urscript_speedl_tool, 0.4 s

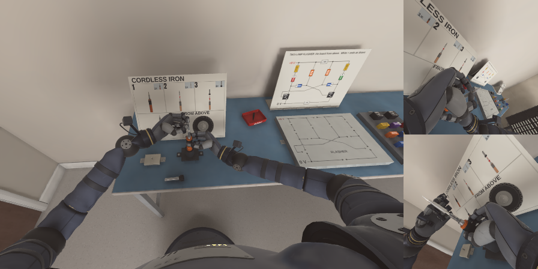R -52 529 371, -100 0 -7, -7 -1 100, 17, tips 15 29 124, 21 61 125, 4 61 125, -13 62 123, -28 58 109. L -41 426 372, 100 2 -7, -7 -5 -100, 0, tips 17 -35 106, 19 -54 108, 6 -44 67, -10 -41 60, -22 -40 55. Base. Head -8 53. Camera 640, 0 80 61, 100 0 0

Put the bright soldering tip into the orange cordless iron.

speedl(in_tool([0.000, 0.000, 0.000, 0.00, 0.00, 0.00]), a=5) # right
rq_move(249) # right
set_thumb([0.000, 0.000, 0.000]) # right
set_index([0.000, 0.000, 0.000]) # right
set_middle([0.000, 0.000, 0.000]) # right
set_ring([0.000, 0.000, 0.000]) # right
set_little([0.000, 0.000, 0.000]) # right
speedl(in_tool([-0.024, -0.002, 0.000, 0.00, 0.00, 0.00]), a=5) # left
rq_move(255) # left
set_thumb([0.000, 0.000, 0.000]) # left
set_index([0.000, 0.000, 0.000]) # left
set_middle([0.000, 0.000, 0.000]) # left
set_ring([0.000, 0.000, 0.000]) # left
set_little([0.000, 0.000, 0.000]) # left
set_base([0.000, 0.000, 0.000])
set_head([0.00, 0.00])
